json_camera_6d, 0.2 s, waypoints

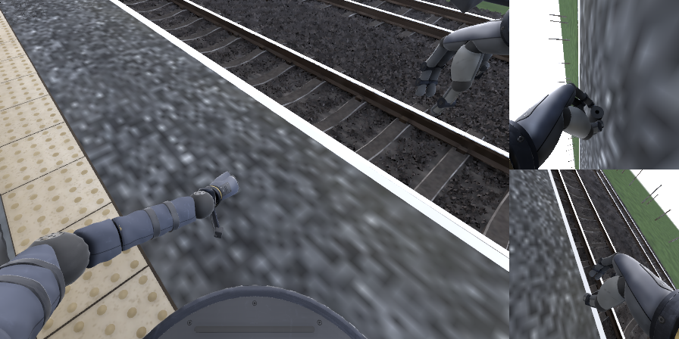R 295 -119 408, 0 64 77, 8 -77 64, 36, tips 15 21 125, 23 72 125, 6 73 125, -10 40 66, -21 39 59. L -113 63 876, -34 -3 94, -88 37 -30, 12, tips 15 -28 124, 15 -64 125, 7 -45 62, -10 -43 56, -22 -42 51. Base. Head 0 50. Camera 773, 0 -64 -77
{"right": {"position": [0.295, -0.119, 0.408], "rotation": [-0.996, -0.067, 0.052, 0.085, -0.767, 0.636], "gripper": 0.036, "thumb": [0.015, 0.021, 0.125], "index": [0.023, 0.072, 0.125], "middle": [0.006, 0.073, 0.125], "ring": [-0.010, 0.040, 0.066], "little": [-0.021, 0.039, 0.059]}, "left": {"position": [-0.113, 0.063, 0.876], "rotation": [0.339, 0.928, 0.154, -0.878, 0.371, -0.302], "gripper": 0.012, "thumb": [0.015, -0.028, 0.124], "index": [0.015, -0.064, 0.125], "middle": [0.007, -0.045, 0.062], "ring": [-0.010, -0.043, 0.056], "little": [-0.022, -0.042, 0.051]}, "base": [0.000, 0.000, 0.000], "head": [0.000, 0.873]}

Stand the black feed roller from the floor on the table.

{"right": {"position": [0.295, -0.119, 0.408], "rotation": [-0.996, -0.067, 0.052, 0.085, -0.767, 0.636], "gripper": 0.037, "thumb": [0.015, 0.021, 0.124], "index": [0.023, 0.072, 0.125], "middle": [0.006, 0.073, 0.125], "ring": [-0.010, 0.040, 0.066], "little": [-0.021, 0.039, 0.059]}, "left": {"position": [-0.113, 0.063, 0.876], "rotation": [0.339, 0.928, 0.155, -0.878, 0.371, -0.302], "gripper": 0.000, "thumb": [0.017, -0.048, 0.118], "index": [0.018, -0.045, 0.119], "middle": [0.007, -0.045, 0.062], "ring": [-0.010, -0.043, 0.056], "little": [-0.021, -0.042, 0.051]}, "base": [0.000, 0.000, 0.000], "head": [0.000, 0.873]}
